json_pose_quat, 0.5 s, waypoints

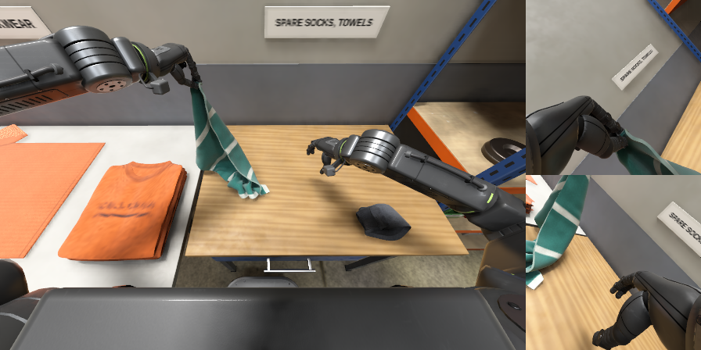R 470 -165 984, 13 5 -99, 93 34 14, 61, tips 12 2 104, 20 76 106, 6 76 105, -9 34 56, -18 33 50. L 571 168 1181, 46 -22 -86, -78 36 -52, 0, tips 16 -26 105, 20 -40 105, 6 -38 105, -9 -36 47, -19 -35 43. Base. Head 0 55. Camera 125 0 1403, 57 0 -82, 0 -100 0
{"right": {"position": [0.470, -0.165, 0.984], "rotation": [0.040, 0.571, 0.818, 0.056], "gripper": 0.061, "thumb": [0.012, 0.002, 0.104], "index": [0.020, 0.076, 0.106], "middle": [0.006, 0.076, 0.105], "ring": [-0.009, 0.034, 0.056], "little": [-0.018, 0.033, 0.050]}, "left": {"position": [0.571, 0.168, 1.181], "rotation": [0.141, -0.517, 0.813, -0.228], "gripper": 0.000, "thumb": [0.016, -0.026, 0.105], "index": [0.020, -0.040, 0.105], "middle": [0.006, -0.038, 0.105], "ring": [-0.009, -0.036, 0.047], "little": [-0.019, -0.035, 0.043]}, "base": [0.000, 0.000, 0.000], "head": [0.000, 0.960]}

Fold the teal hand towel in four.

{"right": {"index": [0.020, 0.076, 0.105]}, "left": {"position": [0.559, 0.224, 1.237], "rotation": [0.157, -0.477, 0.819, -0.276], "thumb": [0.015, -0.051, 0.095], "index": [0.015, -0.028, 0.099], "middle": [0.003, -0.029, 0.099], "little": [-0.018, -0.035, 0.043]}, "head": [-0.003, 0.959]}
